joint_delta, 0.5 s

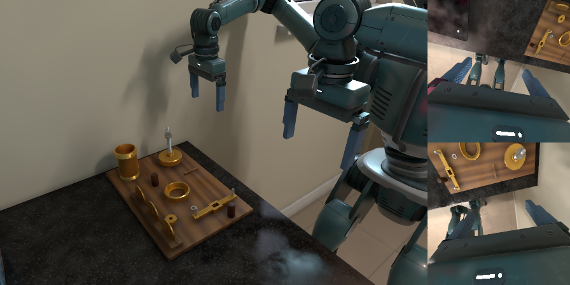R joints 2 119 -1 109 118 -81 16, 357 -433 238, 0 0 -100, 0 -100 0, 110. L joints 116 8 -89 82 -65 98 -104, 415 -31 308, 0 0 -100, 0 -100 0, 110. Torso joints 374. Base. Camera 819 216 586, -51 -68 -52, -80 60 -1

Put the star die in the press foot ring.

R509498494503499498500500 L502499501503501500503500 B562529503
